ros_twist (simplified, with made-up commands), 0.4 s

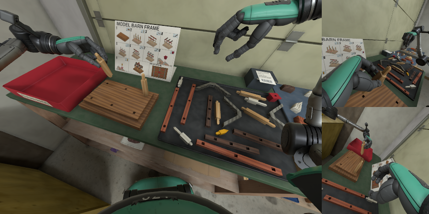R 439 -220 297, 16 30 -94, 47 81 34, 26, tips 15 26 125, 23 68 125, 6 67 125, -10 40 66, -22 39 60. L 537 187 229, -48 -67 -56, -66 70 -28, 15, tips 15 -35 126, 21 -65 127, 3 -65 128, -10 -40 66, -21 -39 60. Base. Camera 138 -7 441, 62 -6 -78, -8 -100 1

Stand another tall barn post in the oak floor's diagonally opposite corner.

right_twist: {linear: {x: 0.000, y: 0.000, z: 0.000}, angular: {x: 0.00, y: 0.00, z: 0.00}}
right_gripper: {position: 0.026}
right_thumb: {thumb_x: 0.000, thumb_y: 0.000, thumb_z: 0.000}
right_index: {index_x: 0.000, index_y: 0.000, index_z: 0.000}
right_middle: {middle_x: 0.000, middle_y: 0.000, middle_z: 0.000}
right_ring: {ring_x: 0.000, ring_y: 0.000, ring_z: 0.000}
right_little: {little_x: 0.000, little_y: 0.000, little_z: 0.000}
left_twist: {linear: {x: -0.012, y: 0.216, z: -0.098}, angular: {x: -0.29, y: 0.70, z: 0.49}}
left_gripper: {position: 0.000}
left_thumb: {thumb_x: 0.000, thumb_y: 0.000, thumb_z: 0.000}
left_index: {index_x: 0.000, index_y: 0.000, index_z: 0.000}
left_middle: {middle_x: 0.000, middle_y: 0.000, middle_z: 0.000}
left_ring: {ring_x: 0.000, ring_y: 0.000, ring_z: 0.000}
left_little: {little_x: 0.000, little_y: 0.000, little_z: 0.000}
cmd_vel: {linear: {x: 0.000, y: 0.000}, angular: {z: 0.000}}
